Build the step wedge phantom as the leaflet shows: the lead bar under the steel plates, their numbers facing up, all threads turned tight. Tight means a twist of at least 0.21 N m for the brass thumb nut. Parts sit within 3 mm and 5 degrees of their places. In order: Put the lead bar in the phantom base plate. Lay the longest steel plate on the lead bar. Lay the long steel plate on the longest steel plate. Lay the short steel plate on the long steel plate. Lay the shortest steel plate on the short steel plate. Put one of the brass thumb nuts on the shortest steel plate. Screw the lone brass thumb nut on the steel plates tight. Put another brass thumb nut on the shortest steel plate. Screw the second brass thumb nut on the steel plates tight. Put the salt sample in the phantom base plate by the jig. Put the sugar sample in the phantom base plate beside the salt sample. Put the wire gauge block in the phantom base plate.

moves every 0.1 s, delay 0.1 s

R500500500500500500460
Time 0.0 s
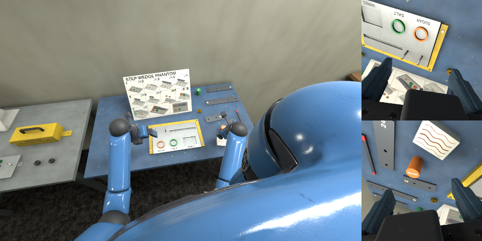C556 R565691363505586551421534449094e539654258 L457674341521592532405527484094e447649248 E471556

R501500500500501501460 L499500497500499500500
R504500499500502503460 L496500494500497500500
R508500498499503506460 L492501487499493500500
R512500498499505509460 L488502479499489500500
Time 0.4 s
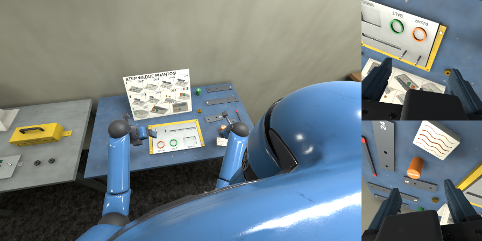C556 R566691362503586550419531451065e539654258 L456674339520592533406527481094e447650246 E471556

R515500497498507512473 L484503472499485501500
R517500496498508514500 L482503468499483501500
R518501496498508513500 L481503467499483500500
R516501497497507511500 L480503467499483500500
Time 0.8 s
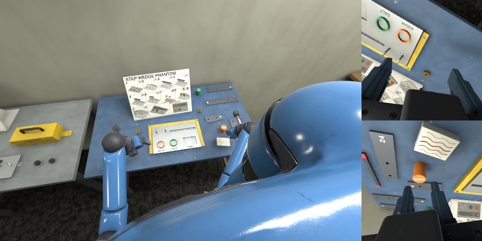C556 R573691361492587548410514460030e539654264 L448675326511593535412526459094e447653235 E471556

R511500498497506509500 L480503467500483500500
R508500499498504506500 L481503468500483500500
R505500499499502503500 L481504467501483500500
R503499500500502501500 L480504467501483500500
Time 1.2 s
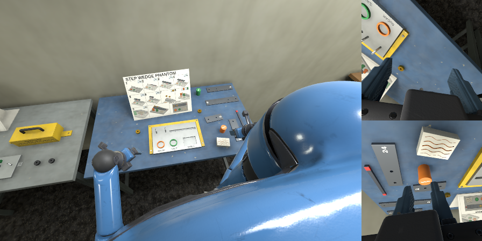C556 R578692360485588546406501466030e542655269 L440677311502593537427526437094e448655219 E471556

R501500499500501501500 L480503467502482500500
L480503467502482500500
L481503467502483500500
L481503467503483500500
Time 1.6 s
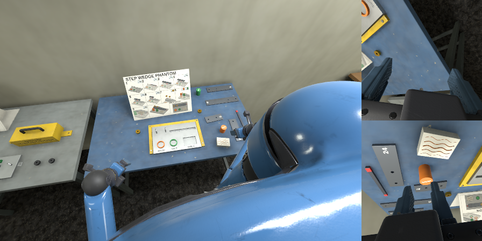C556 R578692360484587546405500468030e542655269 L431678296492592539446529421094e451654203 E471556

L481503467504483500500
L481503467504483499500
L482502470504485499500
L484502474503487500500
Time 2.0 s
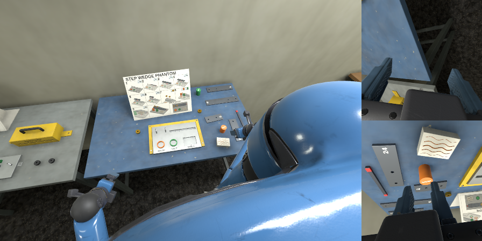C556 R578692360484587546405500467030e542655269 L422680281483590541469535412094e459649187 E471556

L488502479503489500500
L492501486502492500500
L495500492501496500500
L497500496501498500500
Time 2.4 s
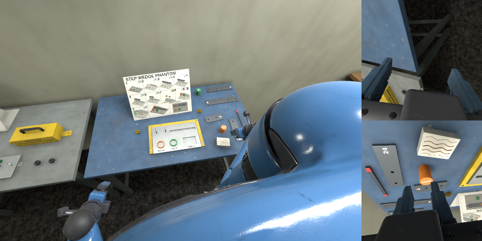C556 R578692360484587546405500467030e542655269 L418680273477588542482538409094e468645180 E471556

L498501498
hold
hold
hold
B502499499
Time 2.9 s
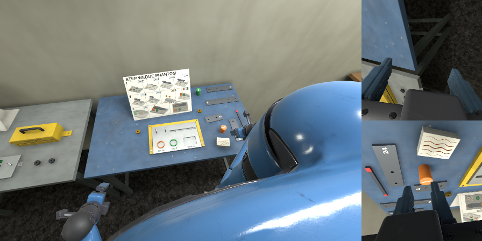C556 R578692360484587546405500467030e542655269 L417680272477588542483539410094e469644179 E471556

B507496497
R500500501 B514491493
B521487490
B527484487
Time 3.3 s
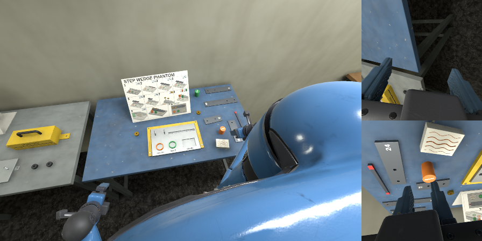C555 R578691361484587546405500468030e542655270 L417680273477587543483540410094e470644180 E471556

B532481485
B535478483
B538476481
B539475480
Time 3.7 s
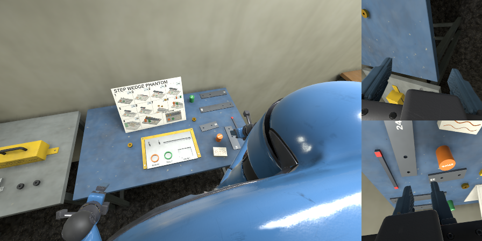C556 R578692360484587546405500467030e542655267 L417681272477588542483539410094e470644176 E471556

B539476481
B538477482
B536478482
B532480484
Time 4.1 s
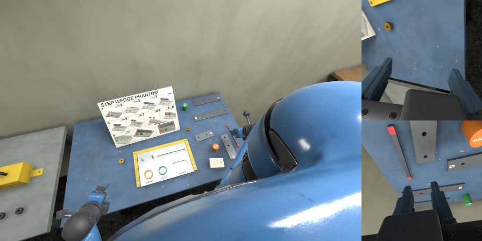C556 R578692360484587546405500467030e542655267 L417680272477588542483539409094e470644176 E471556

B528483486
B523486489
B516490492
B508495496
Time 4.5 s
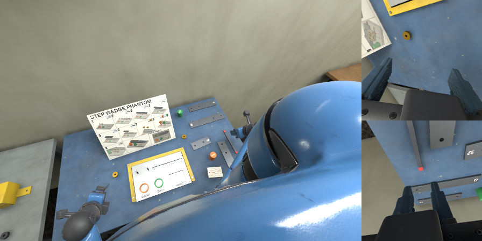C556 R578692360484588546405500467030e542655267 L417680272477588542483539409094e469644177 E471556

L500499497
hold
L500499497500500500500
hold
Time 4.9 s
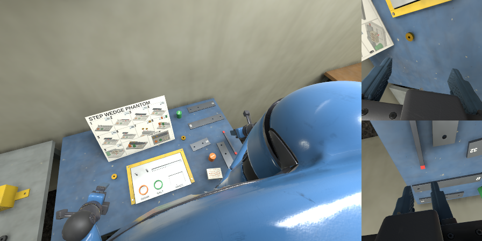C556 R578691361484587546405500467030e542655270 L417680273477588542483539409094e469644180 E471556

hold
hold
hold
hold
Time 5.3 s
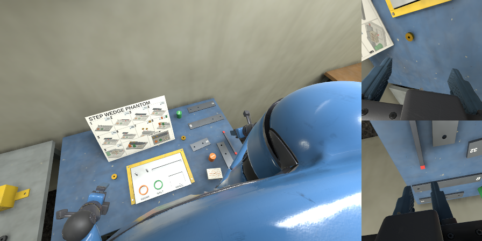C556 R578692360484587546405500467030e542655269 L417680272477588542483539409094e469644179 E471556

hold
R500501499 L500501499
R500507500e500507500 L500507500e500507500
R500516501e500516500 L500516501e500516500
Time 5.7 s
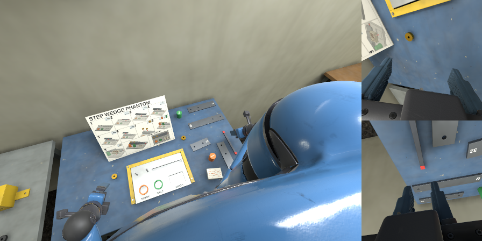C556 R578692361484587546405500467030e542654270 L417681273477588542483539409094e469644180 E471556

R500522501e500521500 L500521501e500520500
R500522500e500520500 L500522500e500520499
R500520499e500520500 L500520499e500520500
R500514499e500519500 L500514499e500519501
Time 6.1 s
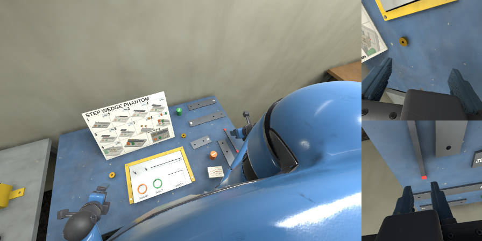C556 R578693360484587546405500467030e542654269 L417682272477588542483539409094e469643179 E471556

R500505500
hold
hold
hold
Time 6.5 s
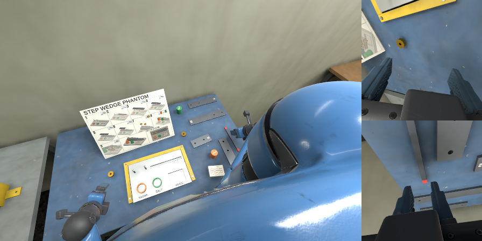C556 R578691361484587546405500468030e542655269 L417680272477588542483539409094e469644179 E471556

hold
R499506499
R499513499
R499522500
R499529500
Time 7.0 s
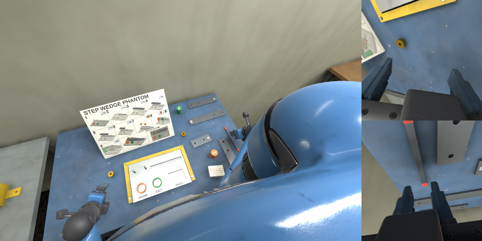C556 R578695360484587546405500468030e542655269 L417680272477588542483539409094e469644179 E471556

R499526500
R499518499
R500510499
R500504500
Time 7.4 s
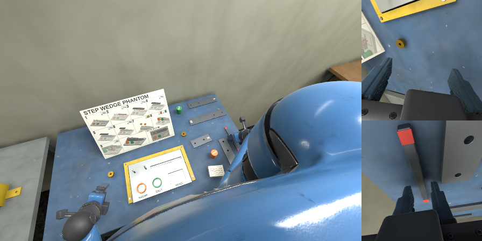C556 R577705360484587546405500467030e541655268 L417680272477588542483539409094e469644179 E471556

R500501500
hold
R500500500500500500470
hold
hold
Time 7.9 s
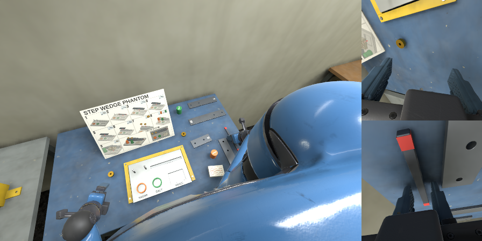C556 R578707360484587546405500467030e541655268 L417680272477588542483539409094e469644179 E471556

hold
hold
hold
hold
R500496500
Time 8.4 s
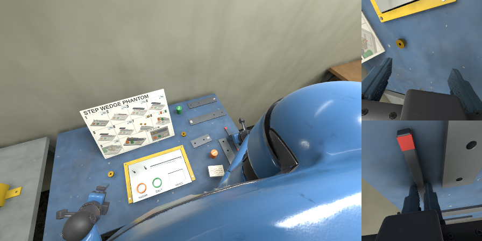C556 R578707360484587546405500467012e541655268 L417680272477588542483539409094e469644179 E471556

R500491500
R500486500
R500482499
R500484499
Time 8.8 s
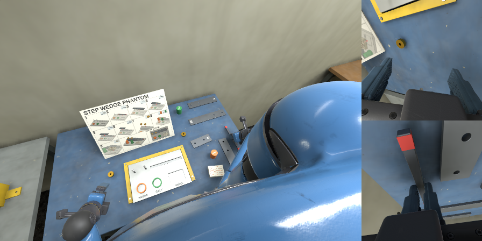C556 R577702360484587546405500468012e541655268 L417680272477588542483539409094e469644179 E471556

R500489500
R500493501
R500496500
hold
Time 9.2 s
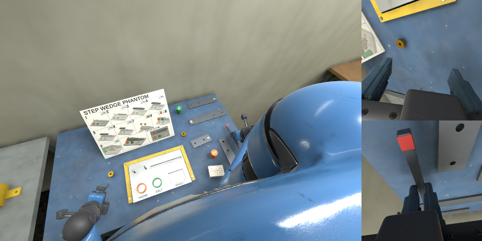C556 R577698360484587546405500467012e541655268 L417680272477588542483539409094e469644179 E471556

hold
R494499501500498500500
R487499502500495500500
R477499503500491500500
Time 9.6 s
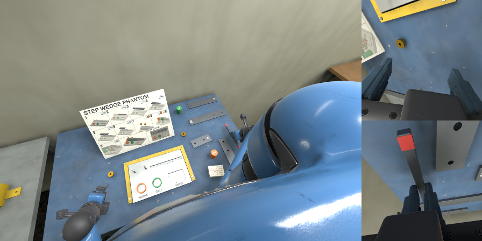C556 R576698361483587545406500465012e541655268 L417680272477588542483539409094e469644179 E471556

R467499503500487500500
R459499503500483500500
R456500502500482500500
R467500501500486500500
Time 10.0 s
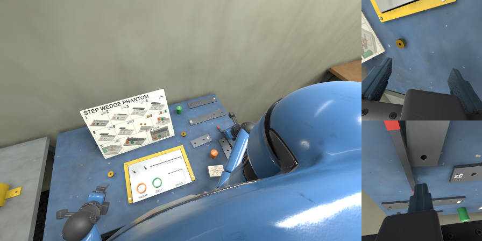C556 R560698362474588541416500446000e541655267 L417680272477588542483539409094e469644179 E471556

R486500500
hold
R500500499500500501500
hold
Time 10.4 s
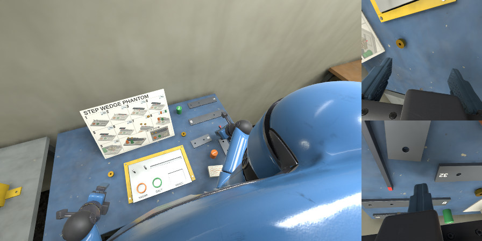C556 R554698362471588538421500439000e541655266 L417680272477588542483539409094e469644179 E471556

R500500500500500500526
R501500501499501499500
R503500502497501498500
R507501504494502497500
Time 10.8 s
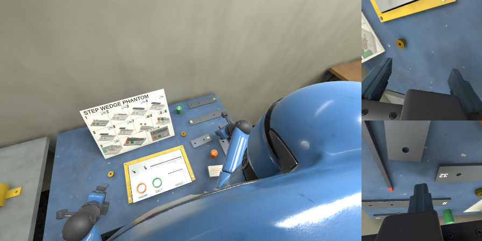C556 R554698362472588537421500439003e541655266 L417680272477588542483539409094e469644179 E471556

R510502506491504495500
R513503507488505494500
R514503508486506493500
R515502509486506492500
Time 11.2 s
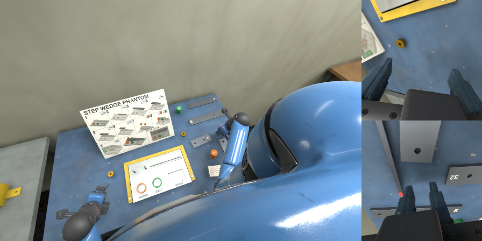C556 R559699365481595525417498444026e544655274 L417680272477588542483539409094e469644179 E471556

R515502508487506491500
R513501507488506492500
R511500506490505493500
R509500504493504495500
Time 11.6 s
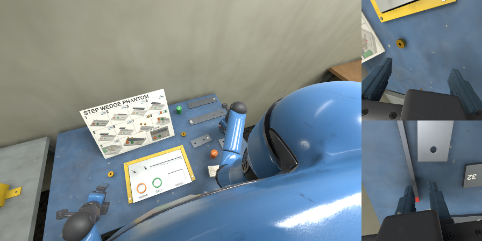C556 R565700368495600507412498453026e547653287 L417680272477588542483539409094e469644179 E471556

R506500503495502496500
R503500502497501497500
R502500501
hold
